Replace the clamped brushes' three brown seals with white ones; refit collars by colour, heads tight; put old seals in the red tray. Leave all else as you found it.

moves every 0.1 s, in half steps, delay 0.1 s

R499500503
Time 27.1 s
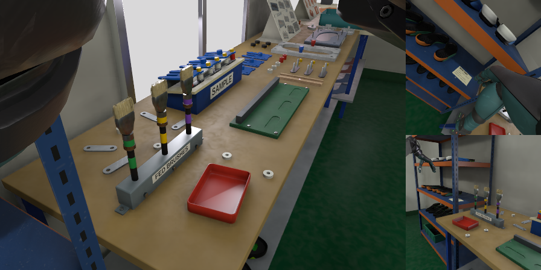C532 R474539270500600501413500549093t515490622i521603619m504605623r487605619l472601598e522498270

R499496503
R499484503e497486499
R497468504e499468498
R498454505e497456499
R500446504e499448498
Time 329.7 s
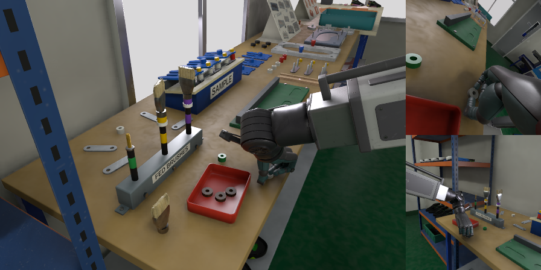C532 R547623394501600502564497577006t517530604i518567605m507536586r491531578l482532570e552564361

Rm500498496r500499496l501499496
Ri500497500m500498496r500499496l501499496
Rm500499496r500499496
Rr500499496l501500498
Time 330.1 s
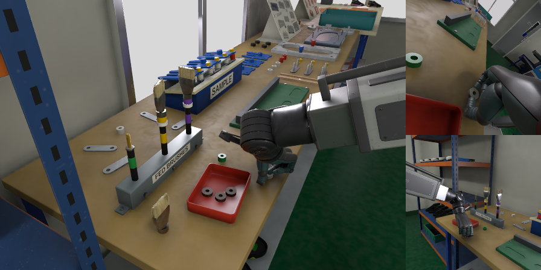C532 R546624394501600502564497577005t517530603i518566604m507533581r492530574l483531565e552564361

R498500501m500500497r500499496l500500498
R498498501
R501492502
R501486502
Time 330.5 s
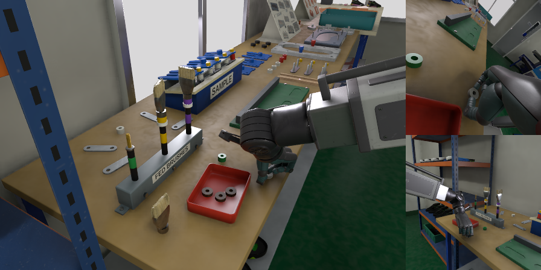C532 R546623394501600502564498577004t517530604i518566605m507533578r492529570l483531562e552564361

R497474499500496500500m500500499r500501498
R489460497500486500500
R476448490498476501500
R459444479498468501500
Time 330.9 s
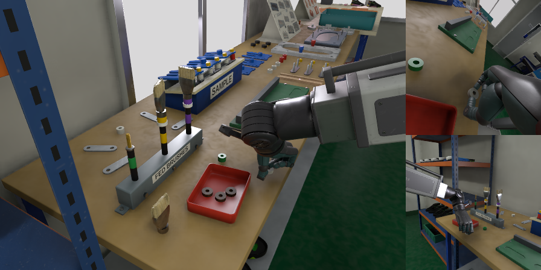C532 R546618393501600502560498580004t517530604i518566605m507533577r492529569l483531562e553559360

R446442472500464500500
R442444470500462500500
R443448472500460500500
R444452473498460501500
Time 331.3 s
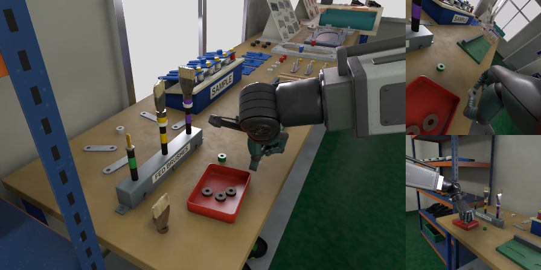C532 R536606388501600502539498592004t517530604i518566605m507533577r492530569l483531562e551549353

R442454477498460501500
R440458483498460501500
R439460485498460501500
R440462487499462503500
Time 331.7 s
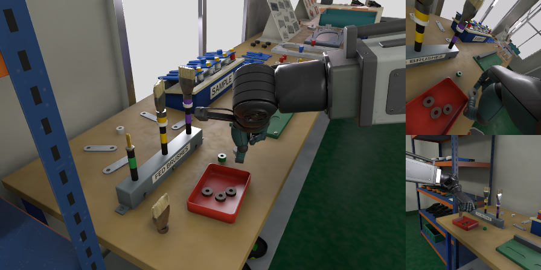C532 R524596382501600501511499599004t517530604i518566605m507533577r492530569l483531562e548541348

R439464488501462502500
R438466491500460500500
R437466493498460501500
R436466496498462501500
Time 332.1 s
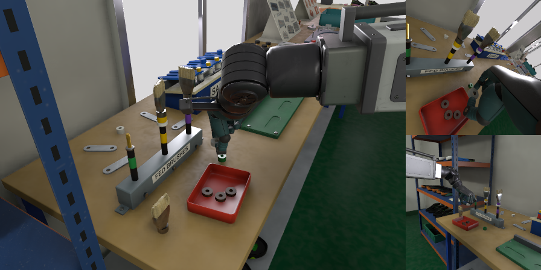C532 R509587379501600501479499598004t517530604i518566605m507533577r492530569l483531562e542534347

R435468497499462503500
R433470498499460503500
R431470499498460501500
R429468500498460501500
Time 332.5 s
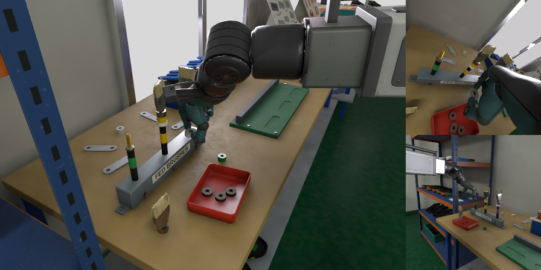C532 R497582378500600501456499590004t517530604i518566605m507533577r492530569l483531562e537530349

R427470499498460501500
R425470500498462501500
R423474501498462501500t501502500i501496498
R420476500499462503500
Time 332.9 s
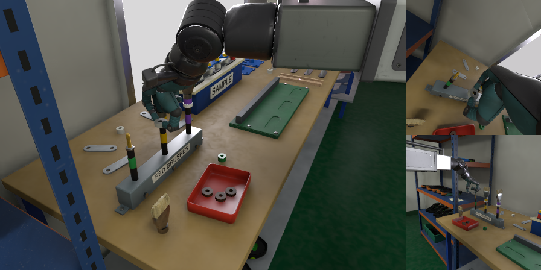C532 R482575378501600501433500574004t517530604i518566605m507533577r492530569l483531562e528524353

R431490499499466503500
R452512499498474501500
R473528501498480501500
R490532503498486501500
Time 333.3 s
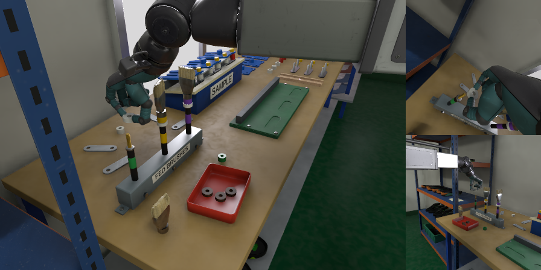C532 R468574377500600500416500554004t518530604i518565604m507533577r492530569l483531562e517524359

R500524504500490500500
R502512504
hold
hold
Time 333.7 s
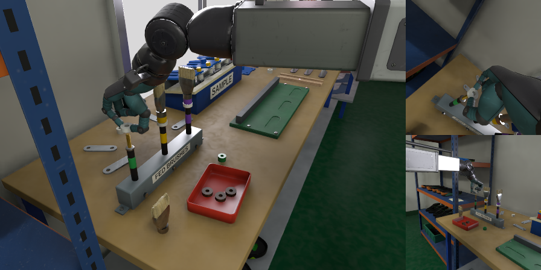C532 R467578377501600501413500549004t518530604i518565604m507533576r492530569l483531562e517527360

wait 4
R501506502
R499510503i500498500
R499512503
R499512503t499504498i500497499
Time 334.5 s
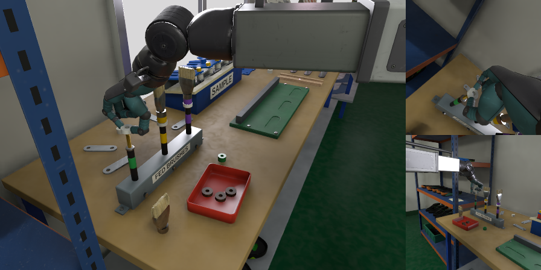C532 R467579377500600500413500549005t518530604i518565605m507533576r492530569l483531562e517528360

R500512504
R500512504
R501510502
R501508502
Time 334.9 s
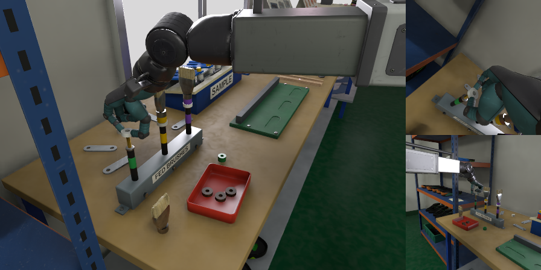C532 R467581377500600500413500549004t517530604i518565605m507533576r492530569l483531562e517530360

hold
Rt501502500
hold
hold
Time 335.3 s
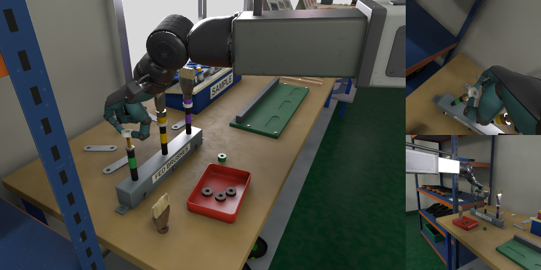C532 R467582377500600500413500549004t518530604i518565605m507533576r492530569l483531562e517530360

Rt500501500i500498500
Rt499500500i500501500r500500499
Rt500499500r500500499
Rt500499500i500501500r499500500
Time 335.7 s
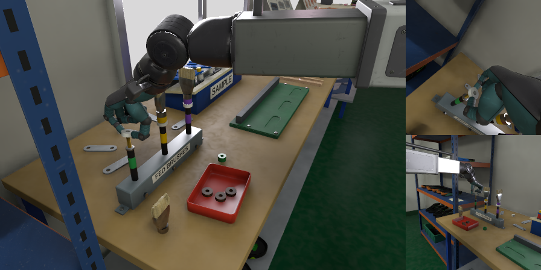C532 R467582377500600500413500549004t518530604i518566605m507533577r492530569l483531562e517530360

Rt500498500i500501500r499500500
Rt500498500i500501500r500500499
Rt499495500i499505500m500500501r501500500
Rt499494501i499506500m500501505r500501503l500500502
Rm499502507r500500505
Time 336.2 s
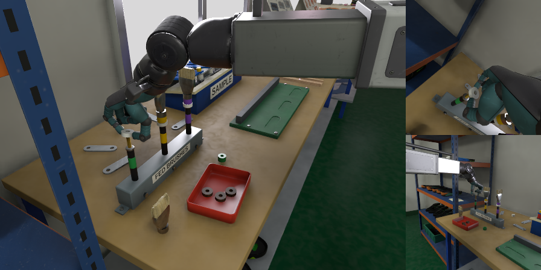C532 R467582377500600500413500549009t517527604i518568605m507533577r492530570l482531562e517530360

Rm499502507r499500505l500500502
Rm500502505r499501505l500502507
hold
Rm500501502
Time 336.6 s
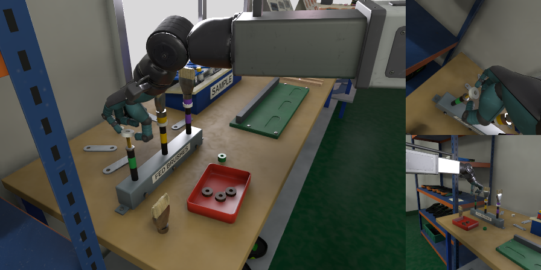C532 R467582377500600500413500549017t517522605i517574605m506535584r491530575l482531565e517530360

hold
Rl500500502
hold
Rm500500501
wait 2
R496498493488500507500
R494496485477500512500
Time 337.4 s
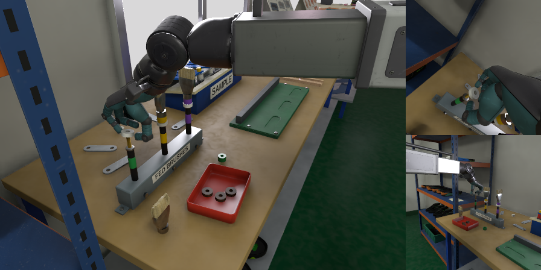C532 R467582377500600500413500549017t517522605i517574605m506536587r491531578l482532570e517530360

R492494482472500515500
R494494481470500516500
R492496482471500518500
R493496483474500514500
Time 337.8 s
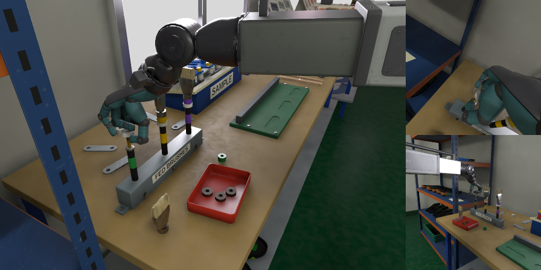C532 R465581371487597478413500549017t517522605i517574605m506536587r491531578l482532570e521532364

R497502490482500510500
R499510498
R501514502
R499516503
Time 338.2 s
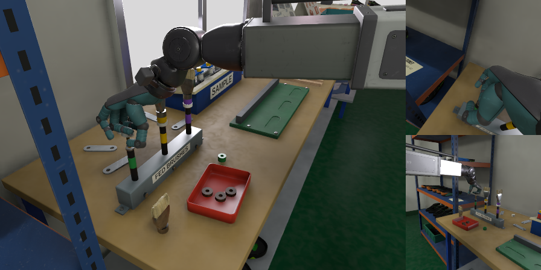C532 R464582370483594471413500549017t517522605i517574605m506536587r491531578l482532570e522534366

R501518502
R501520502m500501501
R501518502
R499518503r501500500
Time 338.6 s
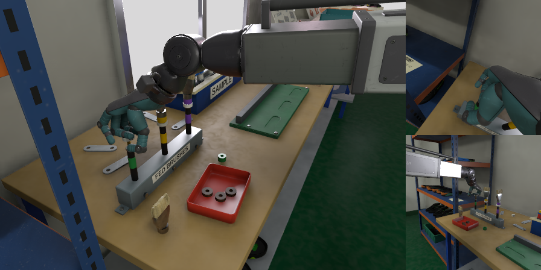C532 R464585370483594471413500549017t517522605i517574605m507536585r491531577l481532570e522536366

R499520503
R501522502m499501503
hold
Rm499502504
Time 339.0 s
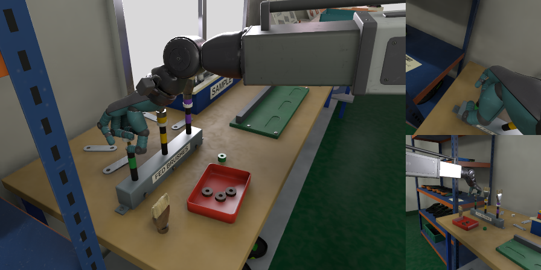C532 R464585370483595472413499549017t517522605i517574605m506535584r492531575l481532570e522537366

Rm500502505r499501504
hold
Rm500503506r499501505
R501518502
R501506502m499503507
R501492502496500500500m499503507r499501506
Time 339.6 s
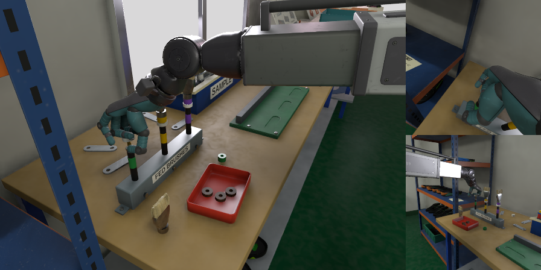C532 R464585370483595473413499549017t517522605i517574605m507536584r491531575l481532570e522537365

R501480506506500494500m499503507r500501506
R504468511518500488500
R507462517528500485500m500499499r500499498
R507462517532500483500
